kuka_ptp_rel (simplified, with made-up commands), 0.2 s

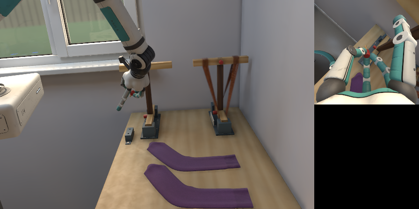R joints -25 41 110 77 45 -16, 475 390 222, -12 70 -70, 89 -24 -39, 12, tips 0 -12 146, 91 -29 145, 8 12 146, -9 12 146, -97 -31 142. Torso joints 869. Base. Camera 368 -691 563, 18 92 -35, 97 -22 -8

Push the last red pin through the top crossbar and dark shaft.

PTP_REL {A1 1.71, A2 0.14, A3 1.31, A4 7.78, A5 3.88, A6 5.02}
GRIP(0.5)
